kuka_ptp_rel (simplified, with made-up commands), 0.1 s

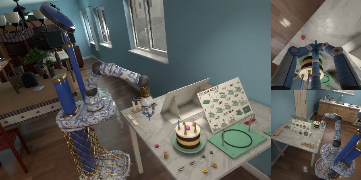R joints 54 42 31 77 -22 67 -61, 509 -312 206, 0 1 -100, 76 65 0, 3, tips 0 -9 146, 9 5 146, -9 5 146. Torso joints 584. Base. Camera 512 -1348 876, -6 91 -41, 99 -1 -16

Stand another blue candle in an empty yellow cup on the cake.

PTP_REL {A1 -0.02, A2 0.22, A3 -0.03, A4 -0.30, A5 -0.02, A6 0.13, A7 -0.10}
GRIP(0.0)
SET_thumb({thumb_x 0.0, thumb_y 1.0, thumb_z -0.9})
SET_index({index_x 1.4, index_y 0.3, index_z 1.6})
SET_middle({middle_x -1.3, middle_y 0.2, middle_z 1.6})
SET_base({forward 5.1, left -23.8, turn_left 2.90})
